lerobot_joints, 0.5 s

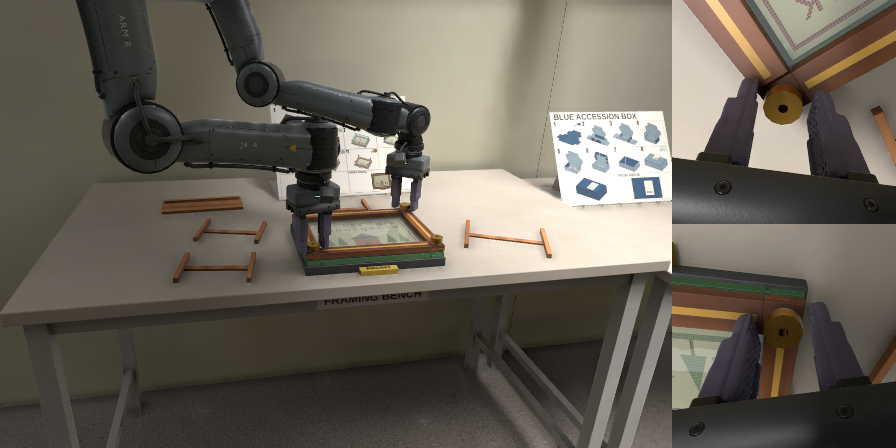R joints 1 6 -34 90 -64 -84 -24, 294 -29 63, 0 0 -100, -85 -52 0, 38. L joints 14 -5 -2 70 35 -83 30, 499 235 64, 0 0 -100, -88 48 0, 38. Torso joints 639. Base. Camera 371 -981 485, -3 93 -37, 100 4 3
{"right_j1.pos": 0.6, "right_j2.pos": 5.6, "right_j3.pos": -34.1, "right_j4.pos": 90.2, "right_j5.pos": -63.8, "right_j6.pos": -84.4, "right_j7.pos": -23.7, "right_grip.pos": 41, "left_j1.pos": 14.4, "left_j2.pos": -5.1, "left_j3.pos": -2.0, "left_j4.pos": 69.5, "left_j5.pos": 35.2, "left_j6.pos": -82.6, "left_j7.pos": 29.6, "left_grip.pos": 41, "t1.pos": 638.6, "forward.pos": 0.0, "left.pos": 0.0, "turn_left.pos": 0.0}

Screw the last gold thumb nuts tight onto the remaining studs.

{"right_j1.pos": 3.5, "right_j2.pos": 6.3, "right_j3.pos": -36.3, "right_j4.pos": 88.5, "right_j5.pos": -70.9, "right_j6.pos": -82.9, "right_j7.pos": -42.4, "right_grip.pos": 0, "left_j1.pos": 16.9, "left_j2.pos": -7.7, "left_j3.pos": -0.4, "left_j4.pos": 66.3, "left_j5.pos": 48.3, "left_j6.pos": -80.1, "left_j7.pos": 44.4, "left_grip.pos": 0, "t1.pos": 639.0, "forward.pos": -0.1, "left.pos": 0.0, "turn_left.pos": 0.0}
